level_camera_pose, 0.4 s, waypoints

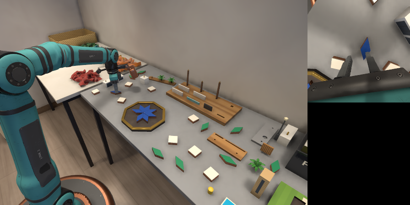R -267 592 964, 0 100 0, -22 0 98, 39. Base. Camera 637, -3 59 81, 100 5 0
R433648491500600500478500598039 B500500500

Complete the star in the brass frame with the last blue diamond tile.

R429651496499600500474500596039
